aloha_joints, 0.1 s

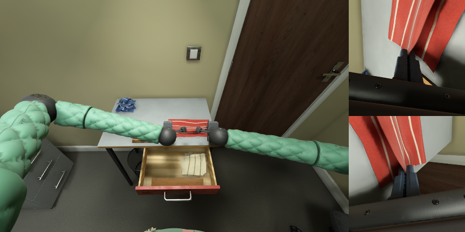R joints 47 54 -82 123 5 -69 -6, 687 -208 836, 75 0 -66, 66 0 75, 2. L joints 73 32 -111 118 11 -81 16, 687 33 836, 75 0 -66, -66 0 -75, 2. Torso joints 757. Base. Head 0 46. Camera 143 -2 1517, 69 0 -72, 0 -100 0
[1.266, 0.566, -1.938, 2.067, 0.199, -1.410, 0.281, 0.02, 0.824, 0.943, -1.431, 2.152, 0.081, -1.209, -0.107, 0.02, 0.757, 0.000, 0.000, 0.000, -0.001, 0.800]

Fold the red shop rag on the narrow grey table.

[1.247, 0.566, -1.951, 2.078, 0.146, -1.433, 0.302, 0.00, 0.813, 0.947, -1.454, 2.163, 0.028, -1.212, -0.074, 0.01, 0.757, 0.000, 0.000, 0.000, 0.000, 0.800]
